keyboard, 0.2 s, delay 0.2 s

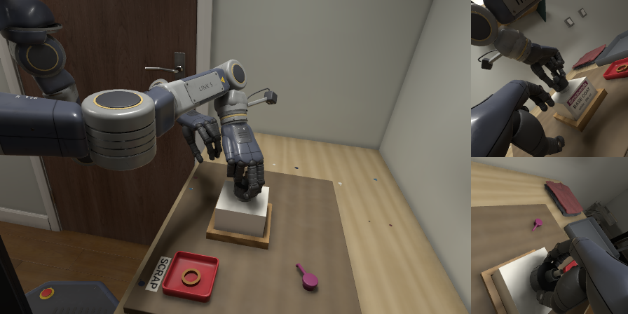R 54 383 549, 0 100 0, 39 0 -92, 40, tips 14 19 124, 24 75 125, 6 75 125, -10 43 56, -22 42 51. L -44 390 678, 41 82 -40, -58 57 58, 51, tips 14 -14 124, 24 -79 125, 6 -79 125, -10 -40 66, -21 -39 59. Base. Camera 514, 4 49 87, 100 -8 0

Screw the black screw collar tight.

R> x15 thumb 0 2 0
